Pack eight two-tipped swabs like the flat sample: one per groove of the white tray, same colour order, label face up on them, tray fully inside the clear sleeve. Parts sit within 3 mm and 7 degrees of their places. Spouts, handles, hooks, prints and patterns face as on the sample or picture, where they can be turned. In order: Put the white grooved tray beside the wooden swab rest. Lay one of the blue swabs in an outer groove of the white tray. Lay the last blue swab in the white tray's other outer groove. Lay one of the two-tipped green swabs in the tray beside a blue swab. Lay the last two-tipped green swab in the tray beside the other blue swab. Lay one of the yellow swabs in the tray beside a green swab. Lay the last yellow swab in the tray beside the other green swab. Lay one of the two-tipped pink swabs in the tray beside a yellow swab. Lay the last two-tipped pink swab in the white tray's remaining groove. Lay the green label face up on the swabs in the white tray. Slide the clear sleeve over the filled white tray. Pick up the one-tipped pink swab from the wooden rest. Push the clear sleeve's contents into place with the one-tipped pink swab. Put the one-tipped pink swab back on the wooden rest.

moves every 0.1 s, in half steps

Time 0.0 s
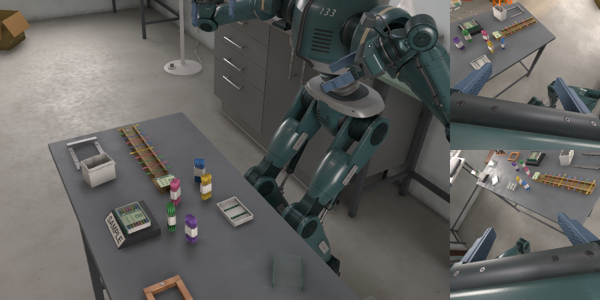C534 R493603578498562421408530526110e488628667 L563608488426562525533501594110e650633474

hold
B503503499
B510509496
B519518492
B526524489
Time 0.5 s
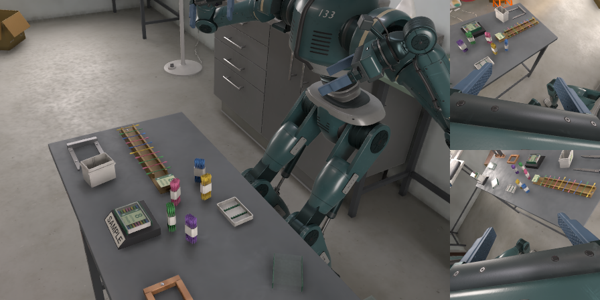C534 R492603574497562421409530527110e488628663 L561607484426562526534502594110e647633468

B530527488
B529526489
B523522491
B514514494
hold
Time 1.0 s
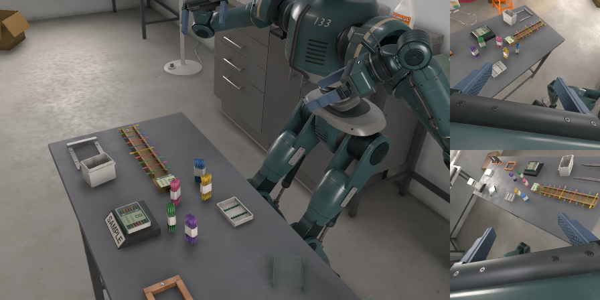C534 R486603559495562422410530530110e486628649 L552608466427562529538501593110e638633449

hold
hold
hold
hold
hold
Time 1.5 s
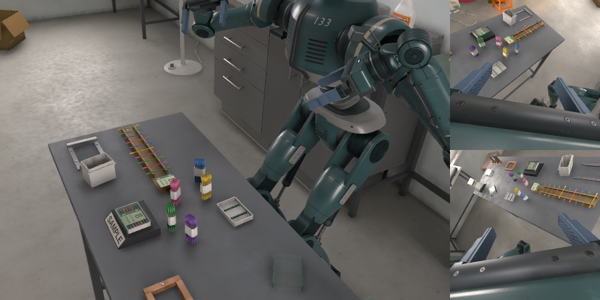C534 R487603560495562422410530530110e486628649 L552608467427562529538501593110e638633449

R490506500501502502460 L493510497500496500488
R474516498504506502460 L484522494501490497500
R450530498507512503460 L469542490501482494500
R430544497509516503460 L455560485501476494500
R417554497512520506460 L447576480501470494500
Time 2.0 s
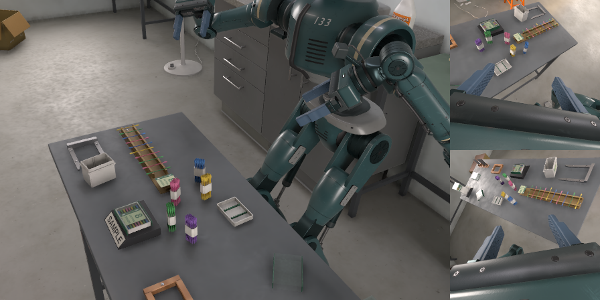C534 R474611560486566426412526540075e487630650 L544619465426565519524500597099e639634450

R410558497513522508460 L444582478503466493500
R406558497513524508460 L442584479503464493500
R408556498513524508460 L442580479502464492500
R424548499512520506463 L451568483501470494500e492446471
R440536498508516504500 L462552487499478496500e490436468
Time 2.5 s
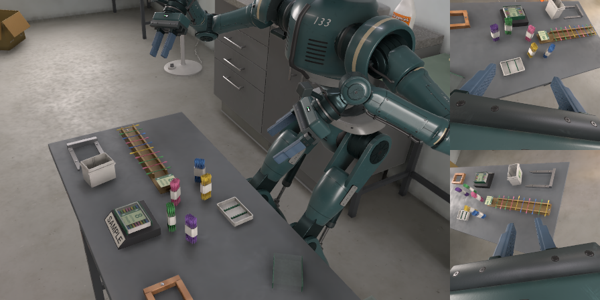C534 R452625559468573439421515559030e488632649 L530640460428569498495498600098e640627447

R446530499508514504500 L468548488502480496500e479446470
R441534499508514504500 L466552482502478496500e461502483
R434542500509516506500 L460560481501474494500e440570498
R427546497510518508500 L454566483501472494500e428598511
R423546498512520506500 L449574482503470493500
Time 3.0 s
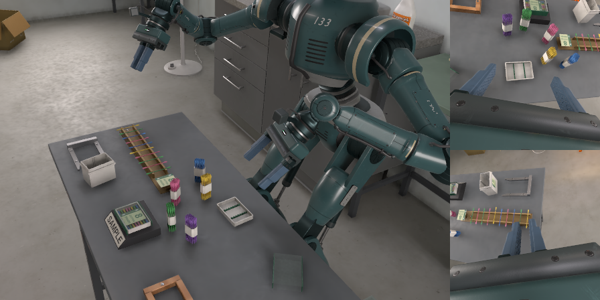C534 R434636559457576451430506571016e486634644 L520656455434573482472498596098e628633444

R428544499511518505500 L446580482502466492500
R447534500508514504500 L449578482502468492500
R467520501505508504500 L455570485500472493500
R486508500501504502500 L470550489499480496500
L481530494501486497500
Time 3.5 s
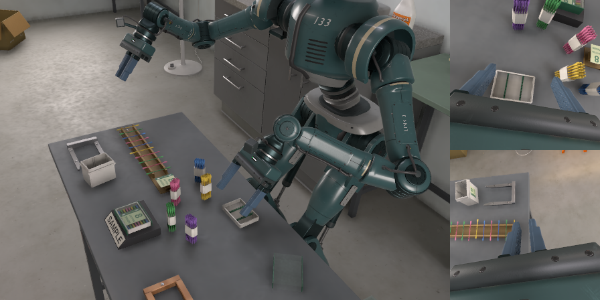C534 R424643559451577459436500577016e484635639 L509674451445577467449500586098e609651452

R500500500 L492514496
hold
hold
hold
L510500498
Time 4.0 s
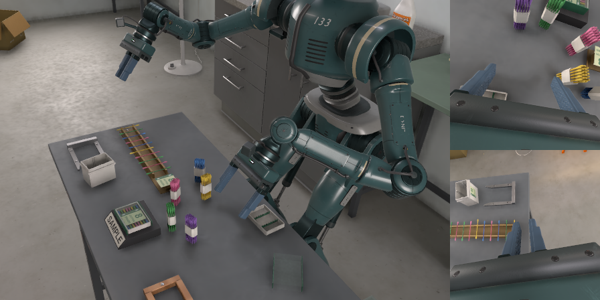C534 R424643559451577459437500577016e484635639 L508675451446577467448500585098e608653453

L523500494
L542500488
L560500481502498499500
L569500477
L566500479
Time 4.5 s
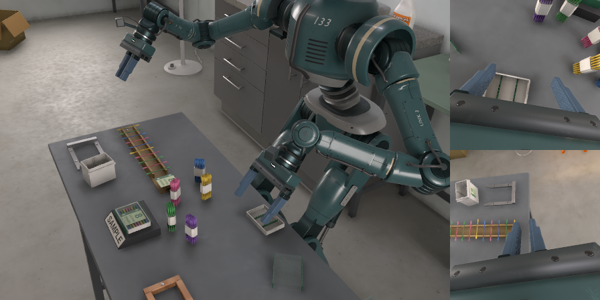C534 R424643559451577459436500577016e484635639 L522675447446578467447500585098e622646450

L550500485
L530500491501500497500
L512500496
L503500498
hold
hold
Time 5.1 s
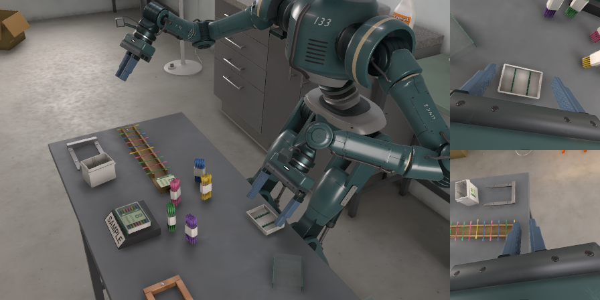C534 R424643559451577459437500577016e484635639 L528674445447578467447500585098e630639448

L502508499
L503516498
L504522499
L503524501
L500522500
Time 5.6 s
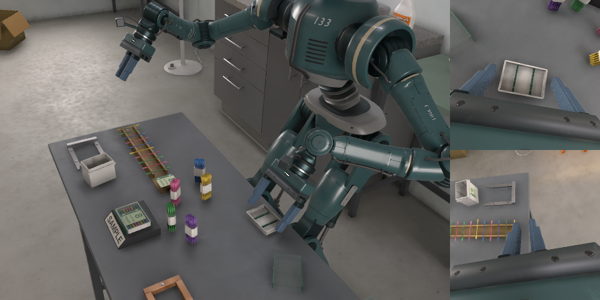C534 R424643559451577459437500577016e484635639 L529679445447578467447500585098e631640450

L499516498
L500510500
hold
L500500500
L500500500501500502483
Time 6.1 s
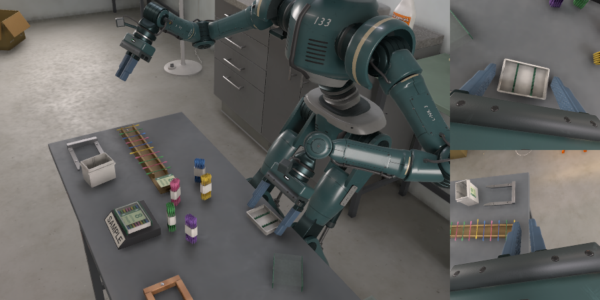C534 R424643559451577459437500577016e484635639 L529681445447578467447500585098e631641450

hold
hold
hold
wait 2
L500498500
L500486500
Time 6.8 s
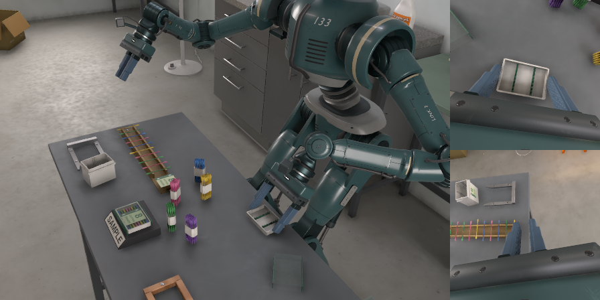C534 R424643559451577459437500577016e484635639 L529681445447578467447499585082e632641450

L499474506500504500500
L494466523498514501500
L488466542497524499500
L482478559499532498500
L481492567500536500500
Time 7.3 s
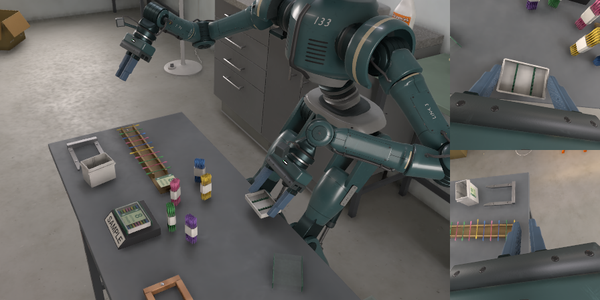C534 R424643559451577459437500577016e484635639 L526674453442578476461500592082e630638448

L482500569500538500500
L482500569500538500500
L482500569500538500500
L482500569500538500500
L482500569501538502500
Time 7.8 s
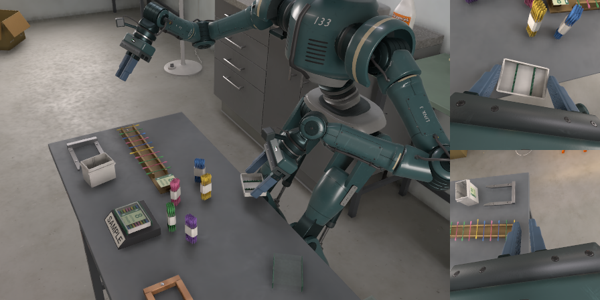C534 R424643559451577459437500577016e484635639 L521674471438578497495500600082e625641448

L479500568501538502500
L477500565500538500500
L476500563500538500500
L475500562500538500500
L472498561500538500500
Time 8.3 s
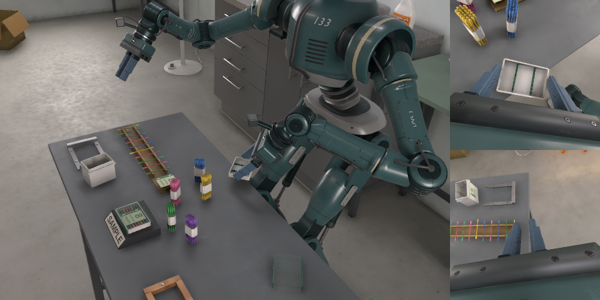C534 R424643559450577459437500577016e484635639 L515674489440578519531500595082e614647449

L469498558500536500500
L467500557500536500500
L464500554500536500500
L462498553500538500500
L459498550500538500500
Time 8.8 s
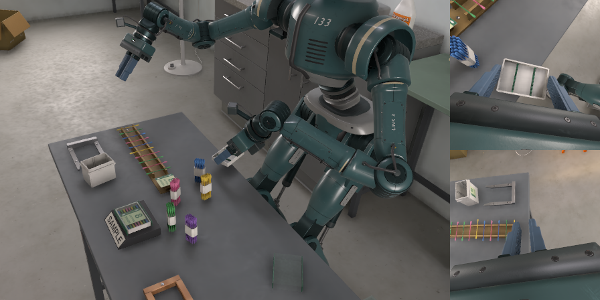C534 R424643559450577459437500577016e484635639 L506674502449578537558500581082e597651451

L457498547500538500500
L454498546500538500500
L453498545498536501500
L450498544498536501500
L449500543500536500500
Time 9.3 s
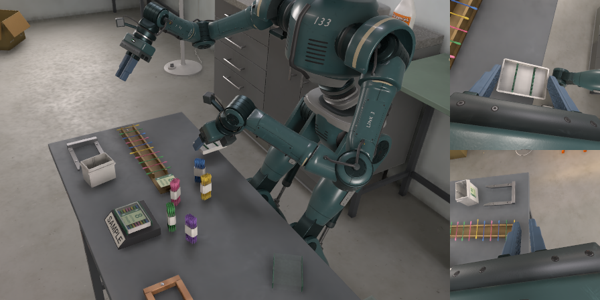C534 R424643559450577459437500577016e484635639 L493674516467578553585500553082e576650457

L449500543501538502500
L451498541501538502500
L448498541500536500500
L450502540500536500500
L460510533498530501500
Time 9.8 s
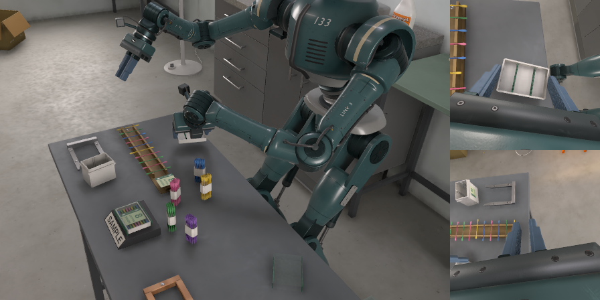C534 R424643559450577459437500577016e484635639 L479674527488578562598499521082e554644469

L468520524498522501500
L480526514500512500500
L492526506
L498518501
L500506500499500503500
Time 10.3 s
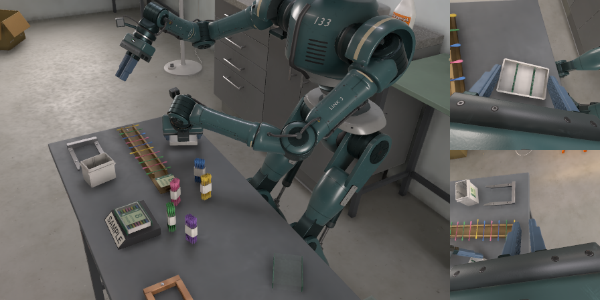C534 R424643559451577459437500577016e484635639 L474680531495578562600499510082e548642475

hold
L499500498500500500500
hold
L500498500
hold
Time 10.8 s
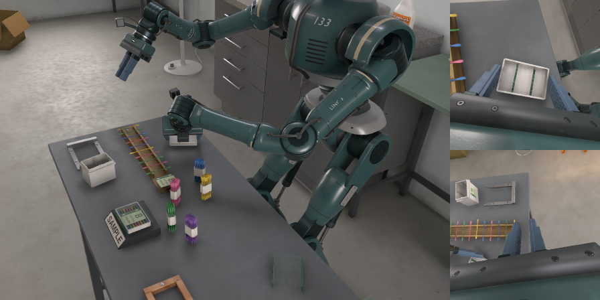C534 R424643559451577459437500577016e484635639 L474680531494578562600500510082e548643475

R503508493 L500502500
R507516485500502500500 L500504500
R511532470500506500500 L500506500
R515546458500510500500 L500506500
R520558447500510500500 L500506500
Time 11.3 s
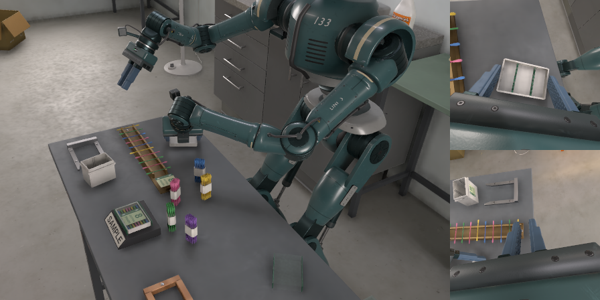C534 R426649553449577461440500580016e484639635 L474681531494578562600500510082e548643475

R523564442500512500500 L500502500500500500511
R525568438500512500500
R524566440500512500500 L500498500
R521560446500510500500 L500486500
R520552455502510499500 L503472498500498500500
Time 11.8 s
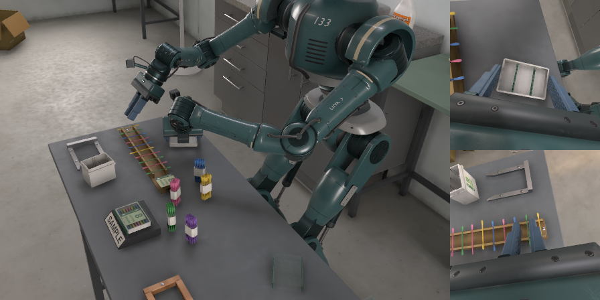C534 R432667537445577467448500586016e487648622 L474680531494578562600500510082e548643475

R514536468 L511458488500490500500
R508522480500504500500 L520454476500482500494
R503510491 L530468467500472500500
L536486460500466500500e561526455
L536498458500464500500
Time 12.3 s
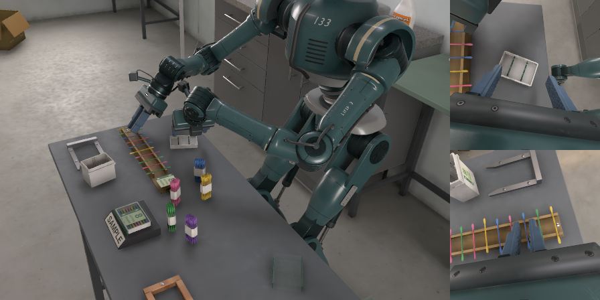C534 R434673532444577470452500588016e488651617 L480671524481578560596500530078e558645465

L536500458502464499500
L538500457502464499500
L538502457500464500500
L538502457500462500500
L540502455500462500500
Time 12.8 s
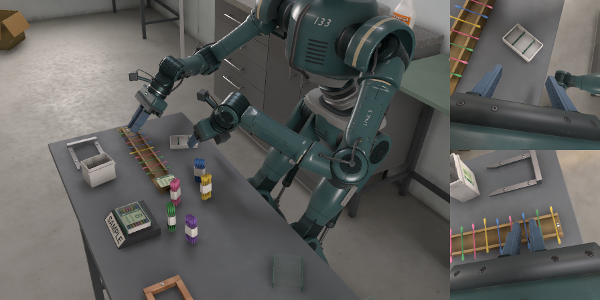C534 R434673532444577470452500587016e488651617 L491671513462578550579500561078e577649455

L539500454500464500500
L537502455500464500500
L539502454502464499500
L539502454502464499500
L536500450500462500500
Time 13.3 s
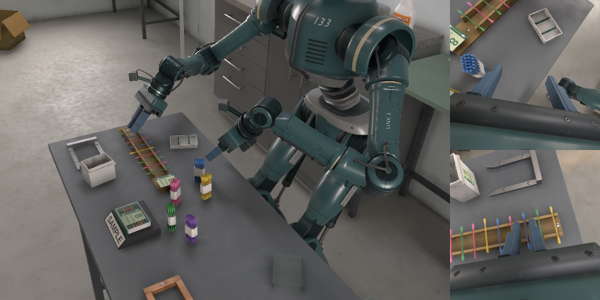C534 R434673532444577470452500587016e488651617 L501671500447578534554500584078e595649450

L535500452500462500500
L532502451500464500500
L531502449500464500500
L531502447500462500500
L531502447500462500500
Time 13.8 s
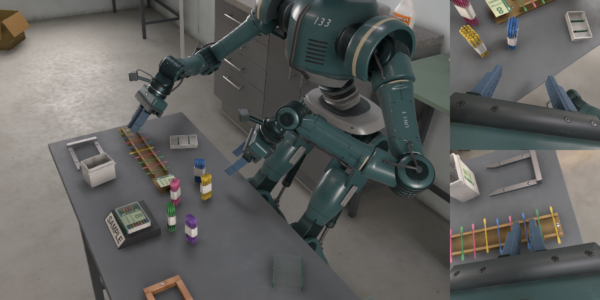C534 R434673532444577470452500587016e488651617 L511671486438578513522501598078e610646448

L530500448500464500500
L528500446500464500500
L527502445500462500500
L526502446500462500500
L526500446500464500500
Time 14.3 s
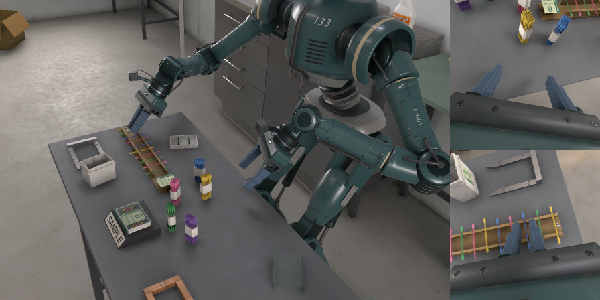C534 R434673532444577470452500587016e488651617 L519671472437577491487501599078e620643447

L524500444500464500500
L523502442500462500500
L521502442500462500500
L519500440500462500500
L519500440500464500500
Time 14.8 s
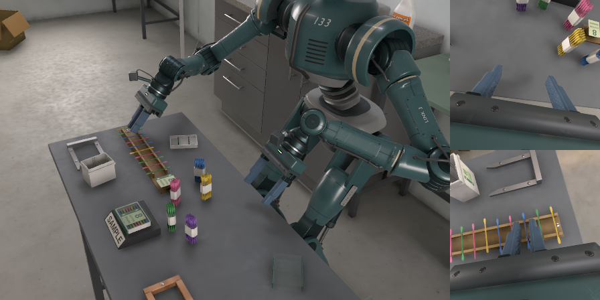C534 R434673532444577470452500587016e488651617 L525671456444577470453501588078e625642448

L519500440500464500500
L519500440502462499500
L517500440500462500500
L515502441500464500500
L517502440500462500500
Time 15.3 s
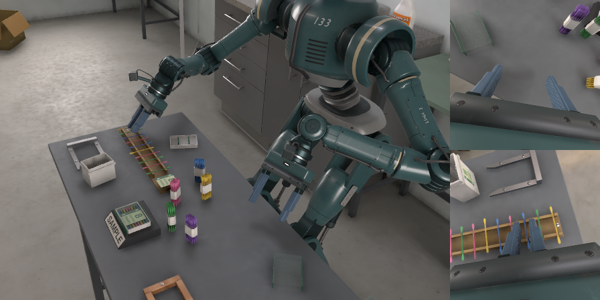C534 R434673532444577470452500587016e488651617 L530671440457577453426500567078e625643449

L516500443500462500500
L516498443500464500500
L518500441500464500500
L518500441500462500500e484492491
L516500443500462500500e484476480
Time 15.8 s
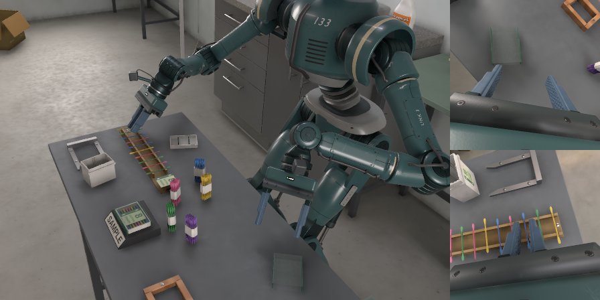C534 R434673532444577470452500587016e488651617 L534671425474577442409500541078e620644448

L517502447500466500500e485474479
L517506454500470500500e487480485
L512508465500478500500e490486490
L507510478500486500500e495490493
L503508491
